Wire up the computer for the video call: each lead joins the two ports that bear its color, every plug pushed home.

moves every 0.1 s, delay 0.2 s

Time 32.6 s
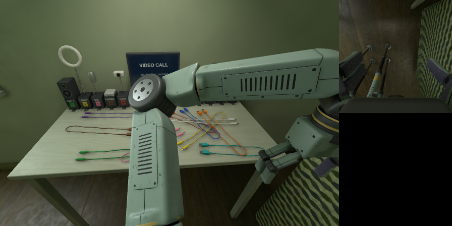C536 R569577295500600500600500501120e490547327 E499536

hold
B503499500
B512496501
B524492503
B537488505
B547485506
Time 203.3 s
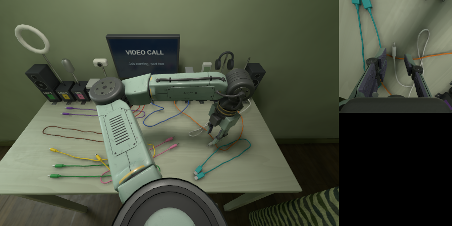C550 R544625326496600498450499587038e457575327 E500550

R501500500
hold
R500502500499500500484
R499507499499499499500
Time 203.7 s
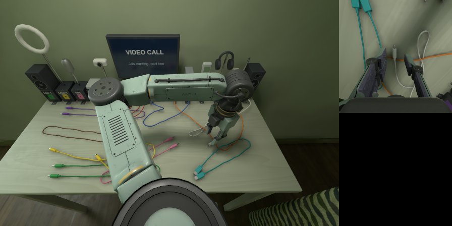C550 R544625325496600498451499587038e457575326 E500550

R499514498500499498500
R498523497501498497500
R497529496502498497500
R498527497
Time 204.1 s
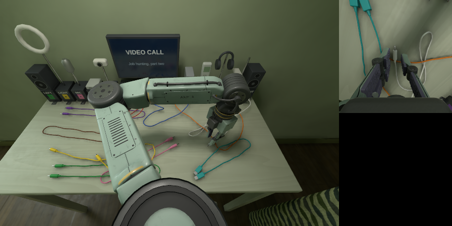C550 R543629325497600498450501587022e455578326 E500550

R500520499
R500513500
R501507501
R506503504
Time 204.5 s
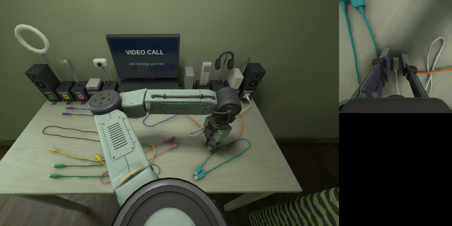C550 R543639324500600499449500586022e453584324 E500550

R512501507
R515500508498500502500
R514500508498500504500
R509501505
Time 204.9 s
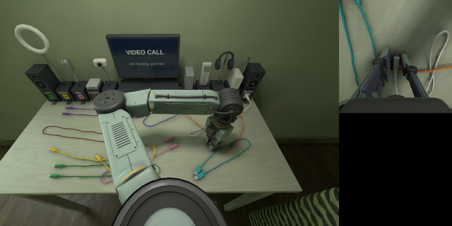C550 R546641326499600499449500586022e455585325 E500550

R504502502500500501478
hold
hold
hold
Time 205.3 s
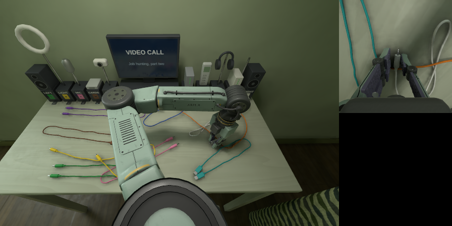C550 R549641328496600497449500586020e461585329 E500550

R499501501
hold
hold
hold
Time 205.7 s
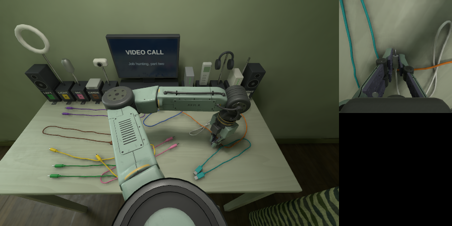C550 R549641328496600497449500586011e461585329 E500550

R499501500500500500500
hold
hold
R499495500
R498489499
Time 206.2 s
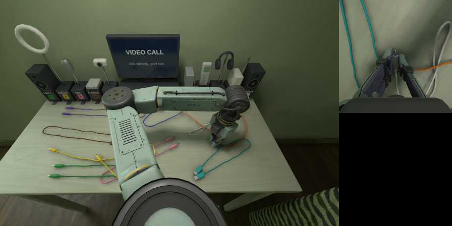C550 R549641328496600497449501586011e461585329 E500550

R490488494
R480492488
R476501487
R479507488
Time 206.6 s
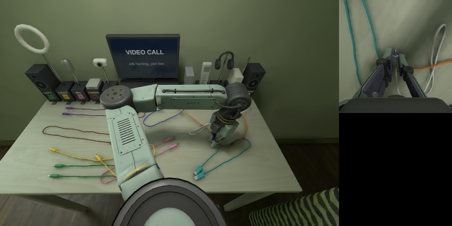C550 R547637327496600497449500586011e460583328 E500550

R487510492
R496510497500500500510
R500506499
R500502500
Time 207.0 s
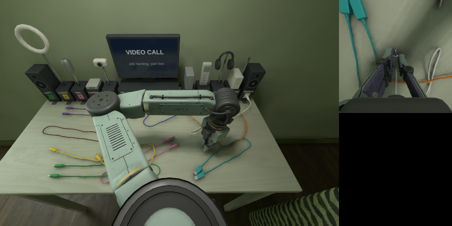C550 R539639322496600497449500586011e451585323 E500550

hold
hold
R504501502
R508500505
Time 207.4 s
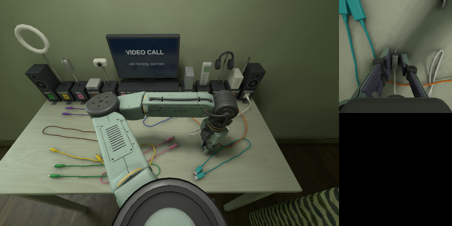C550 R539641322496600497449500586021e451586323 E500550

R510501506
R509501506
R506501504
hold
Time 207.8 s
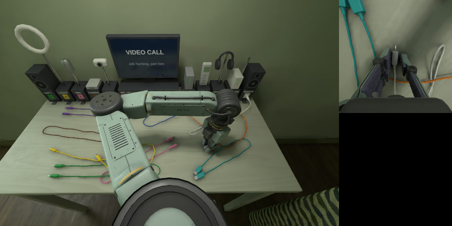C550 R542640323496600497449500586021e454586324 E500550

hold
R500502500500500500479
hold
hold
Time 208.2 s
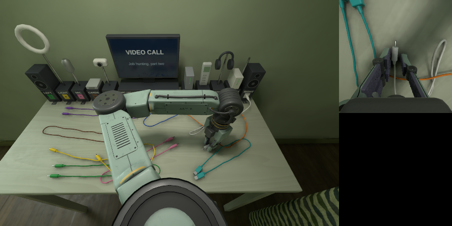C550 R543641324496600497449501586021e455586325 E500550

R499501501500499501500
R499501501
hold
hold
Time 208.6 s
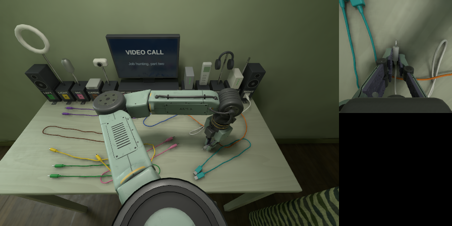C550 R543641324496600497449501586011e455586325 E500550

hold
hold
hold
R500492500500500500506
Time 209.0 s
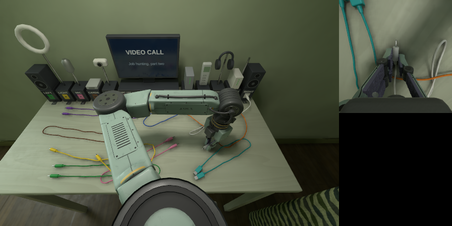C550 R543641324496600497449501586010e455586325 E500550

R499482501500498500500
R498471502500486500500e497483500
R495464504500472500500e493463497
R490464508500463501500e489460494
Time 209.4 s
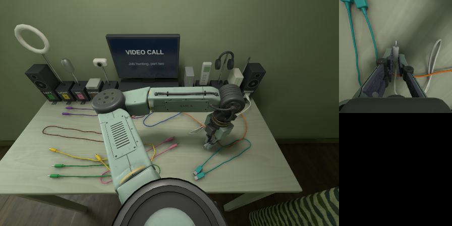C550 R543636324496600497446501584011e455585325 E500550

R486471511499459501500e486471490
R484477514499457500500e484483488
R482483515500457500500e482487486
R482487515500457501500e482487486
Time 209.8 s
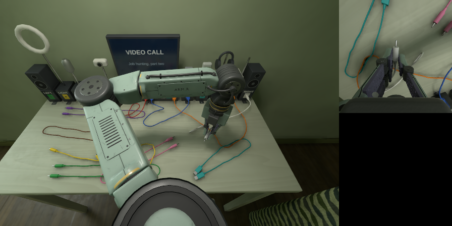C550 R538622328498600495410500543011e451571323 E500550

R482489515499457501500e484487486
R482492516500458500500e486489486
R482495517500457500500e486492486
R483497516500457500500e487490486
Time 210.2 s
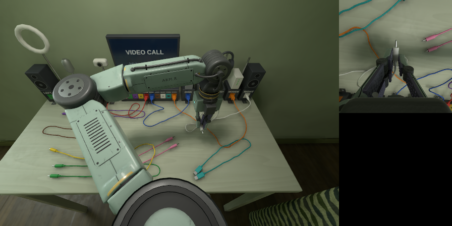C550 R531616335501600494402500480011e444565317 E500550

R484498517500457501500e488489487
R484499517500458501500e491491489
R484501517500457500500e490493488
R484503517500457500500e491494489
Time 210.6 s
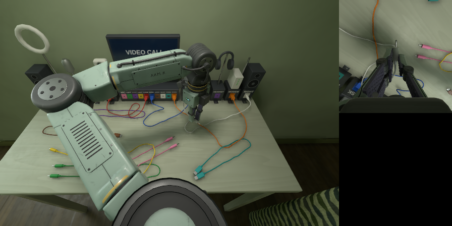C550 R523615342504600495433499426011e438561311 E500550

R483503518500456500500e491501491
R484504518500457500500e493502493
R484505518501457500500e494497492
R484505518501456501500e496493493
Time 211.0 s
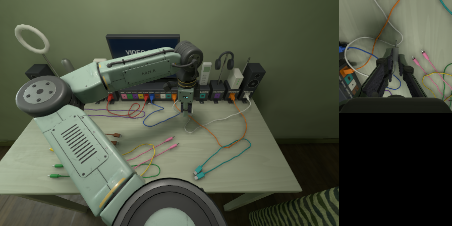C550 R516616349506600498489499401011e434560307 E500550

R484504519500457500500e497493494
R483505520500457500500e498492495
R482505520501456500500e499492496
R481506521501456500500e500492497
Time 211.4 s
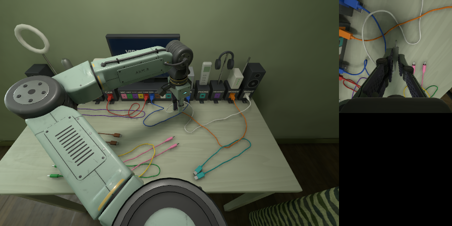C550 R510618357506600502551499414011e432558304 E500550

R480506523501457500500
R478507525501458500500
R476510527500459501500e503498503
R477517529500470500500e505503507
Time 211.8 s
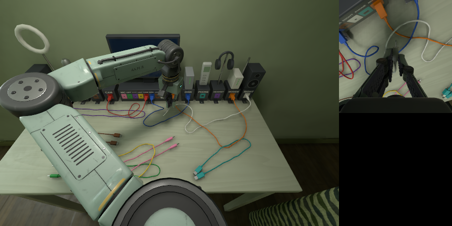C550 R501621367503600506592500461011e432555303 E500550

R479524530501480500500
R487525521501491500500
R495520511
R500511504
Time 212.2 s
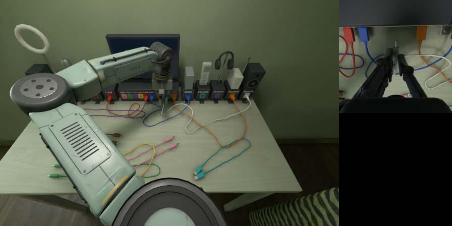C550 R492628379500600506600500500011e434557305 E500550

hold
R500500500500500500500
hold
R500500500500500500490
R500500501502499501500
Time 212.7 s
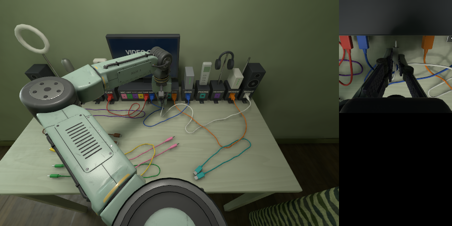C550 R491632380500600507600500501011e434560307 E500550

R500500503503498501500
R500499504502498500500
R500500504
R500500505
